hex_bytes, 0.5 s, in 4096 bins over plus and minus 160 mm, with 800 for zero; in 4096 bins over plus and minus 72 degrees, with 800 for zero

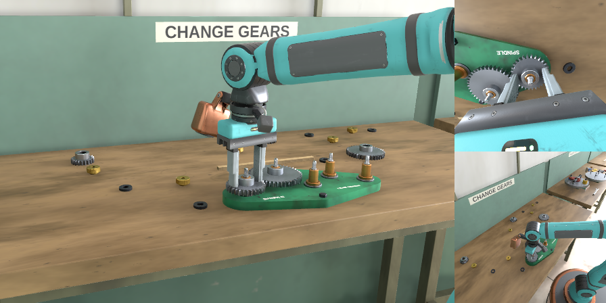R 45 357 952, 0 100 0, -84 0 -54, 48. Base. Camera 408, 1 30 95, 100 -2 0

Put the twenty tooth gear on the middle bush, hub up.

8037F77A3800800800834800800800
